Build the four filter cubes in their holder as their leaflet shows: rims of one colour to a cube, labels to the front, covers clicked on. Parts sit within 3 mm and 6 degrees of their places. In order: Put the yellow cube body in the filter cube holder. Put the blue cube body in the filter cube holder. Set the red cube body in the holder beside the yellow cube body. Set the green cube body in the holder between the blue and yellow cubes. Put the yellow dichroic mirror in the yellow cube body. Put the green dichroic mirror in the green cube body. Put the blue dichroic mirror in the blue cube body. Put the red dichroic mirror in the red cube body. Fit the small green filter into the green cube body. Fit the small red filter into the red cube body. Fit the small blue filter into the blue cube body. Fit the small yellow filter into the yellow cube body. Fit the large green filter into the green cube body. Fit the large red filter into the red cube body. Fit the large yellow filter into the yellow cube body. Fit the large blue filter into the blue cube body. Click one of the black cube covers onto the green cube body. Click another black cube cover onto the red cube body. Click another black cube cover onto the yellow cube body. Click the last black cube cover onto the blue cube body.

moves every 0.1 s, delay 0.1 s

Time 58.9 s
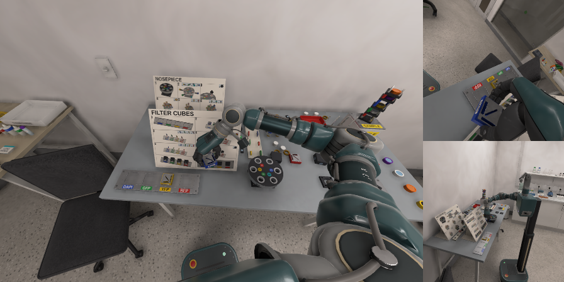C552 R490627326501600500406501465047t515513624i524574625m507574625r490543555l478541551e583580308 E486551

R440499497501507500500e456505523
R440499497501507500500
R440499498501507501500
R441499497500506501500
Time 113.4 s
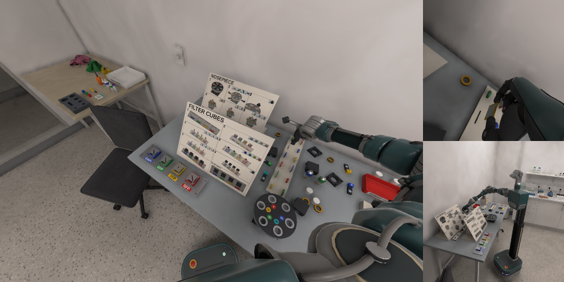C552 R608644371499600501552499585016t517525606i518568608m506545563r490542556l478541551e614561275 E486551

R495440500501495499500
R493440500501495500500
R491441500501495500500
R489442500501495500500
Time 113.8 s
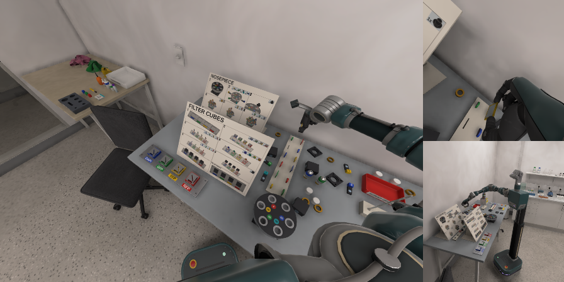C552 R606621372500600503546497589017t517525606i518568608m506545563r490543556l478542551e617556269 E486551

R486442501501496500500
R480444502501496499500
R473447502500495499500
R463456503500495500500
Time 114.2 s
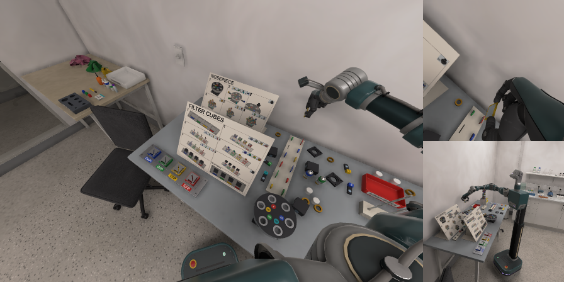C552 R600598373501600504540496591017t517525606i518568608m506545563r490543556l478542551e617555270 E486551

R454467505501495500500
R446482506501495500500
R442492505501495499500
R441498503501495499500
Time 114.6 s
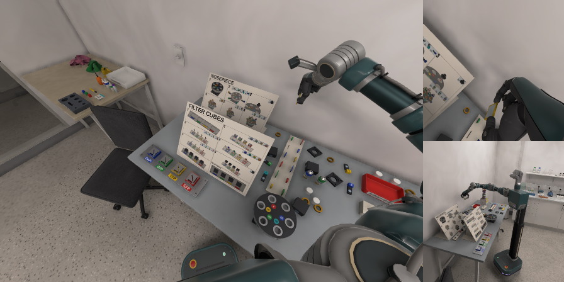C552 R582587375501600505534495594017t517525606i518568608m506545563r490543556l478542551e612557280 E486551

R440499501501495500500e486497526
R440499499501495500500e485496525
R440498497502495500500e483496526
R440500495501495500500e479504528
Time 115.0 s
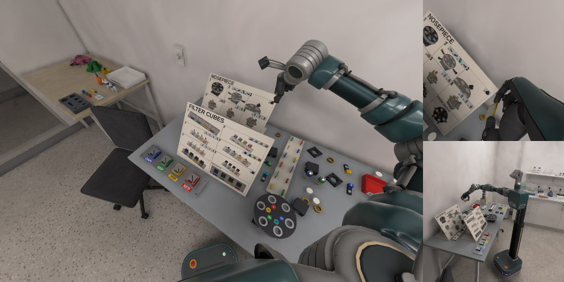C552 R558587376502600507527493596017t517525606i518568608m506545563r490543556l478542551e606557291 E486551

R441499493501495500500e477505528
R441500490501495500500e475504528
R441500487502495500500e475501526
R441498485502495500500
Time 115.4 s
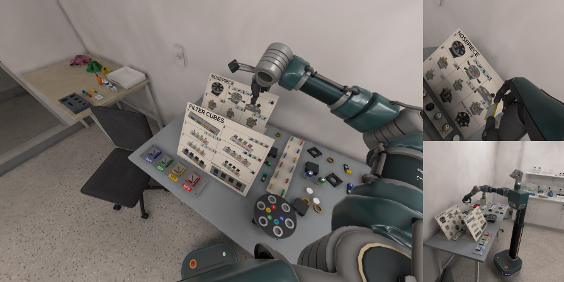C552 R535587373501600508521491597017t517525606i518568608m506545563r490543556l478542551e596557302 E486551

R442498483501495500500
R443499481501495500500
R444500479501495500500
R444499476501495500500
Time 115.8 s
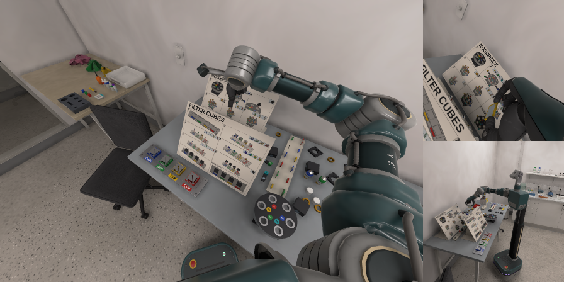C552 R513586367501599511514489598017t517525606i518568608m506545563r490543556l478542551e584558312 E486551

R445499474501495500500t499504499i501492497e463498521
R446499472501495499500
R447499470501495499500
R448499468501495500500
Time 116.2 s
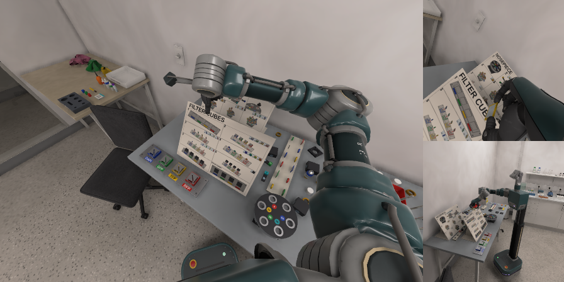C552 R491586357501599512507488599017t517525607i517567608m506545563r490543556l478542551e567557320 E486551

R450501468501495500500e457498513
R453511468501495500500e460492510
R458522470502495500500e464497507
R466537475502495500500e472511504
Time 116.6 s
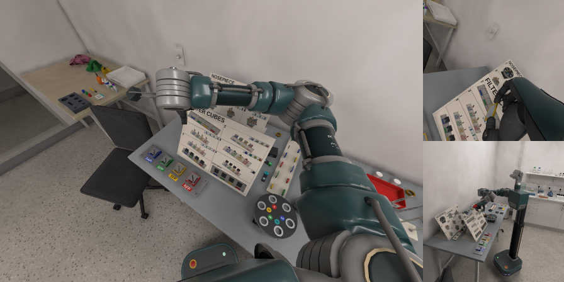C552 R472590345500599514500486599017t517525607i517567608m506545563r490543556l478542551e551557325 E486551

R474547480501495500500e478524501
R481553485501495501500e487528499
R485555488501495501500e491530497
R489557491501495500500e495530496
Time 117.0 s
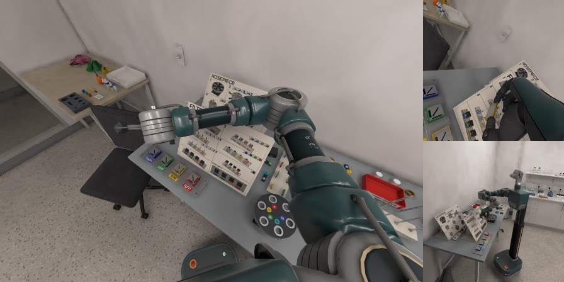C552 R463608338499599516494484599017t517525607i517567608m506545563r490543556l478542551e545566325 E486551

R491557493501495500500e497528495
R494558495502494500500e501530493
R495558496502495501500e502535490
R497557496502495501500
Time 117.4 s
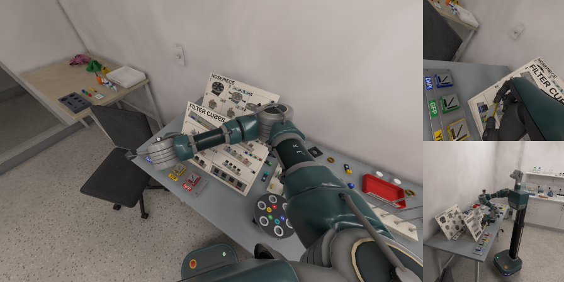C552 R460631336498599517486483598017t517525607i517567608m506545563r490543556l478542551e544579322 E486551

R498553497501496500500
R499544498501496500500
R499534498501497500500e499514494
R499519498
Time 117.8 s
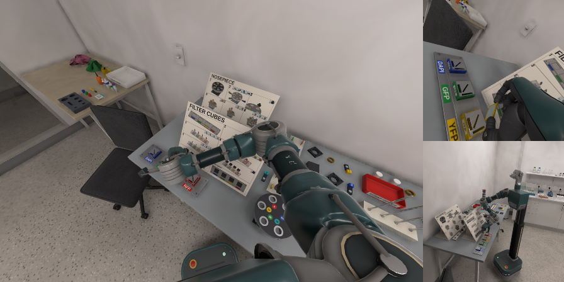C552 R459651335497598518481482597017t517525607i517567608m506545563r490543556l478542551e544589318 E486551

R499507499
hold
hold
hold
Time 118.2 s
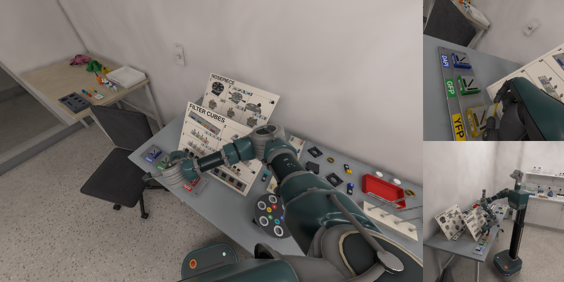C552 R459655335496598518480481596017t517525607i517567608m506545563r490543556l478542551e543589318 E486551

R500503498499500502500
R500507498498500503500
R500508498498500502500
R500506499
R499504499
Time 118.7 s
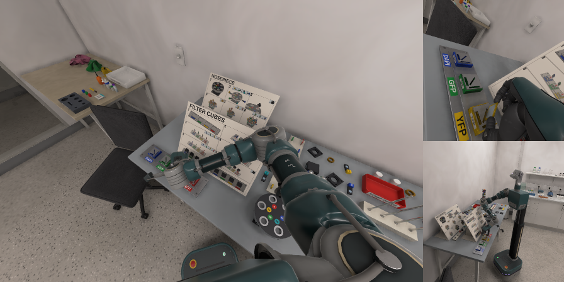C552 R459657335494598516481483597017t517525607i517567608m506545563r490543556l478542551e545591317 E486551

R499503499
R499502499
R500502499
hold
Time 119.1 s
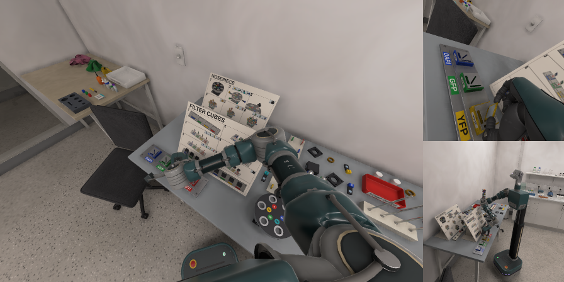C552 R459658335494598516481483597017t517525607i517567608m506545563r490543556l478542551e544591317 E486551

hold
hold
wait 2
Rt501505498i501492496
hold
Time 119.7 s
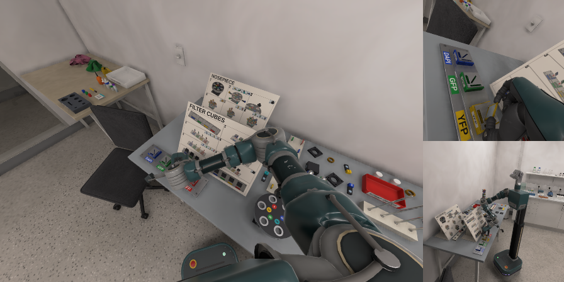C552 R459659335494598516481483597017t517525607i517567608m506545563r490543556l478542551e545591317 E486551

hold
R500500497
R500501496499500500500
R500501497496500499500
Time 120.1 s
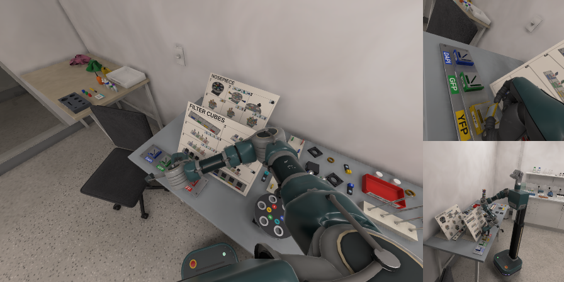C552 R459659335494599516481483597017t518525607i517567608m506545563r490543556l478542551e545592317 E486551

R499502500493500498500
R499502501491500498500
R499503501490500498500e499494503
R499503502490500498500
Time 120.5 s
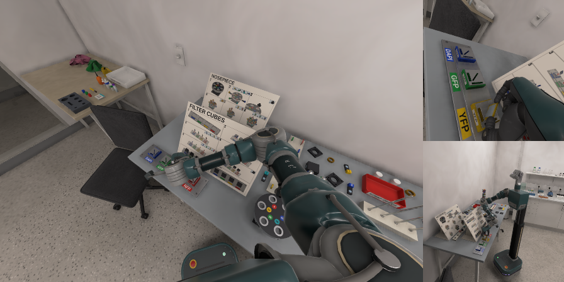C552 R459660335496600506481493598017t518525607i517567607m506545563r490543556l478542551e545590318 E486551

R499504502492500498500
R499503501
R499503500
hold
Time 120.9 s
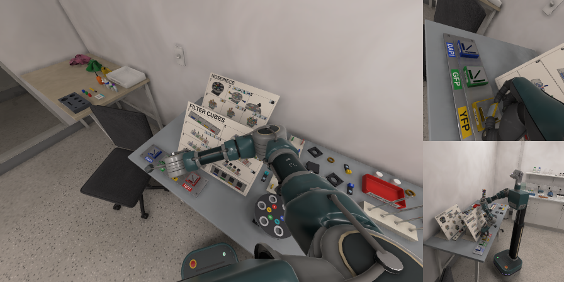C552 R459661335498600497481502598017t518525607i517567607m506545563r490543556l478542551e544589318 E486551

hold
hold
Rt500502499i501496498
Rt501500500i500499500
Rt500499500i500501500
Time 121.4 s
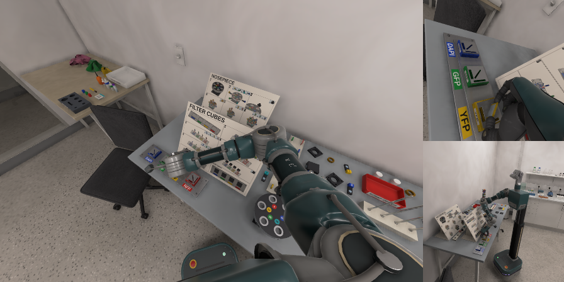C552 R459661335498600497481502598017t518525607i517568607m506545563r490543556l478542551e544589318 E486551

Rt500498500i500502500
Rt499497500i500502500
Rt499497500i499503500
Rt499496500i499505500m500499504r500500503l500499503
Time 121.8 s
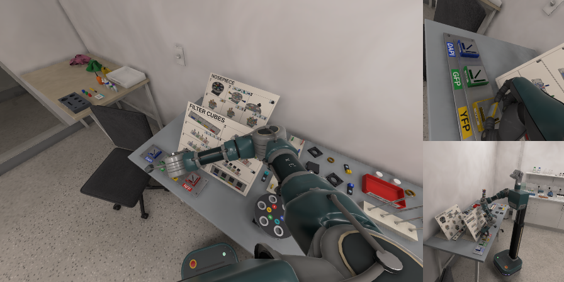C552 R459661335498600497481502598021t518522607i517570608m506545563r490543556l478542551e544589318 E486551

Rt499497500m500498507r500499504
Rm500498507r500498507l501498506
Rm500500506l500500503
R500495499m500500505r500501503l500500503
